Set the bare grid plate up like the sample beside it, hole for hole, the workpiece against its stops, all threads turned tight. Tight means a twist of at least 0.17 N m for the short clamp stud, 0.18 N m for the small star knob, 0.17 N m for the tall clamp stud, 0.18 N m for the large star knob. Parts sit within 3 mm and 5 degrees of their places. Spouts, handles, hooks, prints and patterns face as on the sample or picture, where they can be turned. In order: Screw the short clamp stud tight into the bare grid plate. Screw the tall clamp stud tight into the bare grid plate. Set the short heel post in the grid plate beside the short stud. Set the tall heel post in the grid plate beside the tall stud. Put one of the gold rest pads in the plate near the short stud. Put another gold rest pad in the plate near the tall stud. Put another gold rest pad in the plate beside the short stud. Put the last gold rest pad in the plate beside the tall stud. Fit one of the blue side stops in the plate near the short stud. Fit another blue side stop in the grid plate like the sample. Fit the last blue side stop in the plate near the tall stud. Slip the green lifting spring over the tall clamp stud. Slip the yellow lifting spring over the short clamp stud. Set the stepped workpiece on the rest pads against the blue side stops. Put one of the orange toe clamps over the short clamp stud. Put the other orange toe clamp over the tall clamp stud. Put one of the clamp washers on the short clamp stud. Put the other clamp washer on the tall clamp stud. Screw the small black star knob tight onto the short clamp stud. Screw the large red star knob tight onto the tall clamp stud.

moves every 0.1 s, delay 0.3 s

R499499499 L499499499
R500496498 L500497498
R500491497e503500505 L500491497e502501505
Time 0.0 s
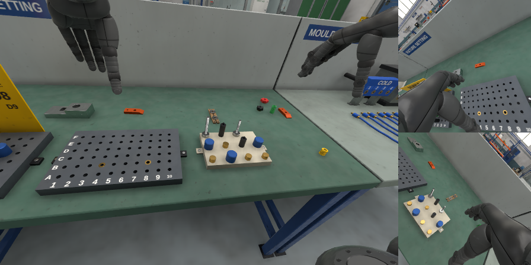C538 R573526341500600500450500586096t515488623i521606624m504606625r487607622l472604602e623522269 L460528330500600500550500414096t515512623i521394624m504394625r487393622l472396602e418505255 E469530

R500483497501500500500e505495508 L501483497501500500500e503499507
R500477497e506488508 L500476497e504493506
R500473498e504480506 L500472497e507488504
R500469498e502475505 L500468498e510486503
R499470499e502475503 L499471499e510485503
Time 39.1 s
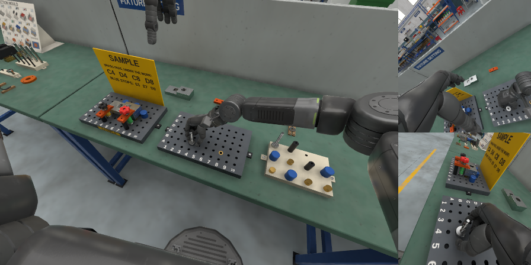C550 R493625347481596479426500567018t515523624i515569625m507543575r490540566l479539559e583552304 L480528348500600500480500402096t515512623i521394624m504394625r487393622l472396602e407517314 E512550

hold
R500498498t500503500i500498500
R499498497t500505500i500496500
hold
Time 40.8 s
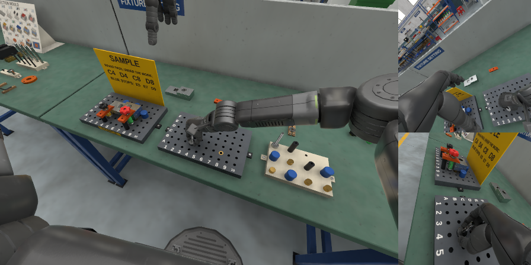C550 R492625346483598488445501584008t511531624i516564625m507544569r490540561l479540555e581546305 L480528349500600500480500402096t515512623i521394624m504394625r487393622l472396602e407518314 E512550

R502499500500521500500t514536482m500500497r500501498l500501498
R503499500500521500500
R503499500501522500500
R503499500501520500500t517536482m500501498r499501499l500501499
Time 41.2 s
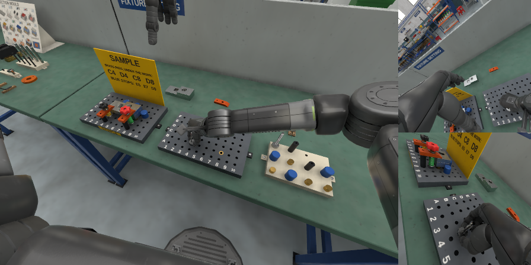C550 R492625346481598493467500595007t508532623i517564625m507544566r490540559l479540553e581550305 L481528349500600500480500402096t515512623i521394624m504394625r487393622l472396602e407518314 E512550

R503499500500514500500
hold
Rt520536482r500501499
hold
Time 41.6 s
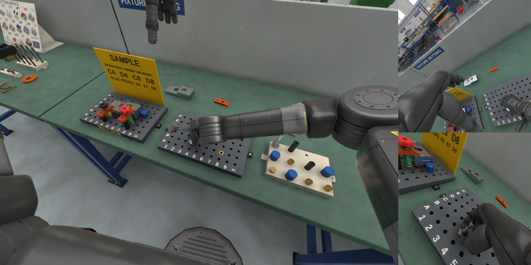C550 R492625346479598499496500600006t506533622i518563625m507544563r490541557l479541552e578553306 L481528349500600500480500402096t515512623i521394624m504394625r487393622l472396602e408517314 E512550

Rt521537482r500501499
R501499499500500500500
Rt522537481i505465482r500501499
hold
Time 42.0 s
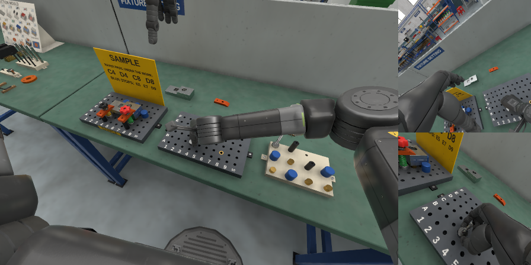C550 R492625346479598500499500600007t507532623i518563625m507545563r490542556l478541551e577553306 L481528349500600500480500402096t515512623i521394624m504394625r487393622l472396602e408517314 E512550

hold
R501499499500500500500
hold
Rt521538480i506466482
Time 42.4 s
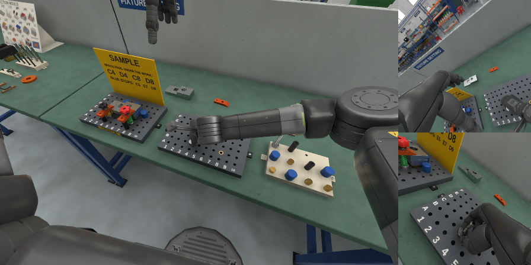C550 R492625346479598499498500600007t508532623i517564625m507545563r490543556l478541551e577553306 L481528349500600500480500402096t515512623i521394624m504394625r487393622l472396602e407517314 E512550

hold
Rt515528489i504474489
R501499499t504508498i500492498
R502498500500502499500t499499500i500501500
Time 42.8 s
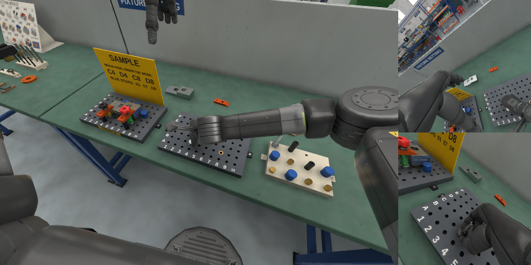C550 R492625346479598499497500600008t509532623i516564625m507545563r490543556l478541551e577553306 L481528348500600500480500402096t515512623i521394624m504394625r487393622l472396602e407517314 E512550

Rt500499500
Rt501499500i501502500
Rt500499500i500502500
R501497499t502493500i500506500m500499502r500499502l500499501
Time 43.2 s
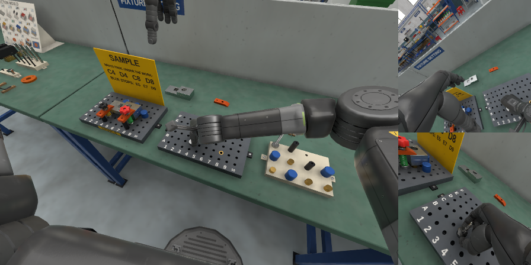C550 R492625346479598499498501600011t508529623i516565625m507545563r490543556l478541551e577553306 L480528348500600500480500402096t515512623i521394624m504394625r487393622l472396602e407517314 E512550

R502489499t504490500i499509500m500499506r500498504l500499503
R506479498501499500500t505492500i499506500l500499503
R520470498501497501500t504497501i499502500m500500506r500499506l501499505
R534467498500496501500m500500506l500499503e537477486
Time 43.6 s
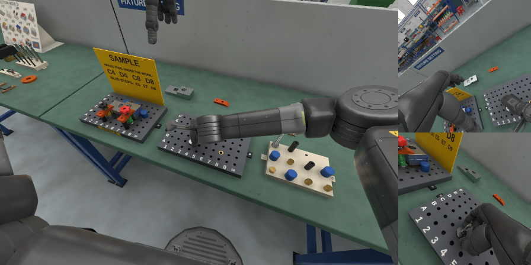C550 R492624346480598499499501600017t510525624i516569625m507544564r490542557l478541552e577553306 L480528348500600500480500402096t515512623i521394624m504394625r487393622l472396602e407517314 E512550

R547467499500495501500r500499504l500500503e546473479
R553470498500495500500t501501500m500500504r500499503l500500502
R556473498500495501500r500500502
R556476497499495501500r500500502l500500502
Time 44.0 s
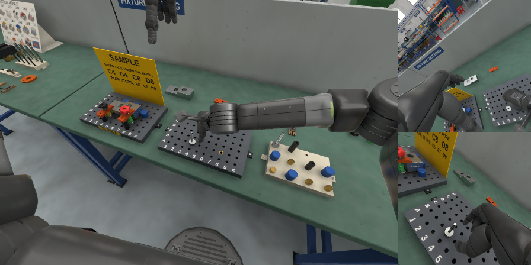C550 R499615346479598499496500600024t514520624i515574625m507544570r490541562l479540556e585547303 L481528348500600500480500402096t515512623i521394624m504394625r487393622l472396602e408517314 E512550

R557478498499495501500e546486461
R558480498500495500500l501500501e542487459
R559484498500495500500l501499501e537493459
R559487498500495500500e534499459
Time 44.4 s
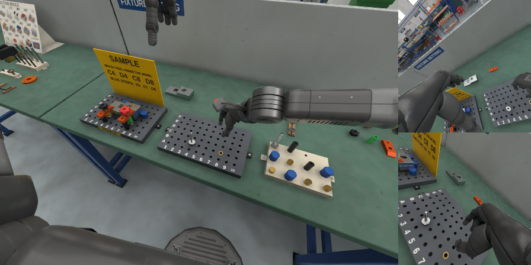C550 R522604346478597497488500599023t515521624i515573625m507543574r490540566l478540559e604540292 L480529349500600500480500402096t515512623i521394624m504394625r487393622l472396602e407518314 E512550

R559494498500495500500e530504460
R560499498500494500500e526508462
R558509498500494500500e522512465
R554519498500494501500e517515471
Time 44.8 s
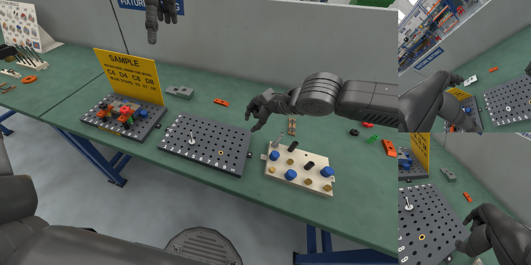C550 R545598345478597496482500598023t515521624i515573625m507544574r490540566l479539560e619536276 L480528349500600500480500402096t515512623i521394624m504394625r487393622l472396602e407518314 E512550

R545533498500495501500
R534542499500495500500
R521549499500495499500
R510549499500496499500
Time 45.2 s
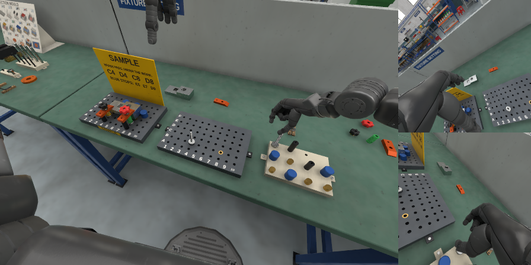C550 R567602345477597494474500597023t515521624i515573625m507544574r490540566l479539560e628540262 L480528349500600500480500402096t515512623i521394624m504394625r487393622l472396602e407517314 E512550

R503539499500498500500
R500525499
R499511499e498502504
R498503499
